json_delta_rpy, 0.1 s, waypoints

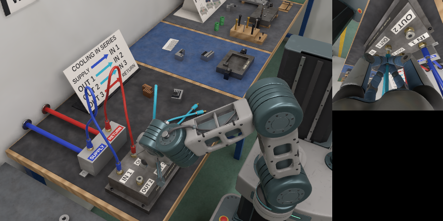R 250 -349 999, -43 -33 -84, -1 -93 37, 10, tips 0 -15 157, 15 0 157, 0 14 157, -15 0 157. Base. Camera 836 32 1833, -63 -36 -69, -50 87 0

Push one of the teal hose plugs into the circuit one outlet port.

{"arm": {"position": {"x": -3.7, "y": -4.7, "z": -3.3}, "rotation": {"roll": 0.7, "pitch": 0.4, "yaw": 0.0}, "grip": 0.00, "thumb": {"thumb_x": 0.0, "thumb_y": 5.0, "thumb_z": -2.3}, "index": {"index_x": -6.7, "index_y": 0.0, "index_z": -3.4}, "middle": {"middle_x": 0.0, "middle_y": -5.0, "middle_z": -2.6}, "ring": {"ring_x": 5.7, "ring_y": 0.0, "ring_z": -2.8}}, "base": {"forward": 0.8, "left": 0.0, "turn_left": 0.0}}
